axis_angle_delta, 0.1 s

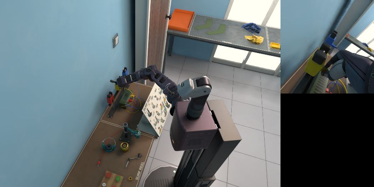R 364 -641 172, 18 -9 -98, -45 -89 0, 0, tips 14 30 104, 13 49 106, 6 38 52, -8 37 46, -18 35 42. Base. Camera 356 506 1373, -8 -66 -74, -99 10 2

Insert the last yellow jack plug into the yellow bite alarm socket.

position: 0.0 0.0 0.0; rotation: 0.13 0.15 -0.98 0.1; gripper: 0.3; thumb: 0.0 -0.3 0.0; index: 0.0 0.3 0.0; middle: 0.0 0.0 0.0; ring: 0.0 -0.1 0.0; little: 0.0 0.0 0.0
base: 0.0 0.0 0.0
